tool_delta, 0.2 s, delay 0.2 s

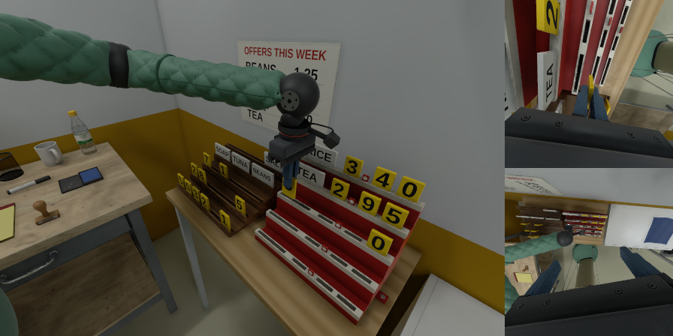R 211 -203 404, 0 100 0, 86 0 -51, 110. L 84 326 458, -1 100 0, -75 -1 -66, 7. Camera 474, -1 53 85, 100 3 0

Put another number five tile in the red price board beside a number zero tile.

R500500500 L604483490500500500493
